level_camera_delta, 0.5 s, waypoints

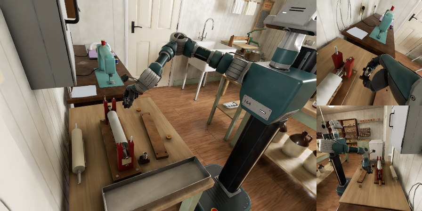R -115 466 709, -25 96 -12, -42 0 91, 29, tips 15 24 124, 24 68 125, 6 69 125, -10 42 56, -22 42 51. Base. Camera 1339, 6 55 84, 99 -10 0

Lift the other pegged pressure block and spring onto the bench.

R523600510500500500485t502525492i498487496m499486495r500500500l501499501 B500500500
